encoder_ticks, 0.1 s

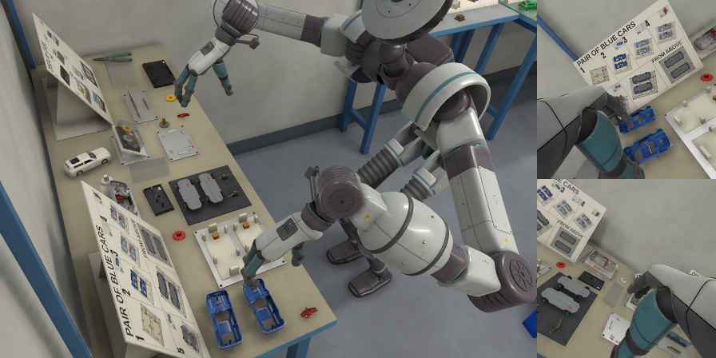R joints 122 55 -61 126 -112 97 -117, 667 -188 240, 0 0 -100, 100 0 0, 119, tips 21 -14 152, 30 130 154, 6 130 155. L joints 86 64 -28 114 62 -89 34, 727 394 164, -1 0 -100, -100 0 1, 86, tips 22 -3 154, 33 -108 155, 9 -111 154. Torso joints 289. Base. Camera 1028 878 998, -35 -62 -70, -90 44 5
3431,2678,1350,3480,774,3154,720,119,21,-14,152,30,130,154,6,130,155,3023,2773,1732,3345,2750,1031,2430,86,22,-3,154,33,-108,155,9,-111,154,289,0,0,2048

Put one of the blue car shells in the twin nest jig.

3431,2678,1351,3480,774,3155,720,119,21,-14,152,30,130,154,6,130,155,2983,2760,1719,3332,2709,1077,2430,79,22,-7,153,33,-103,155,9,-106,154,289,0,0,2048
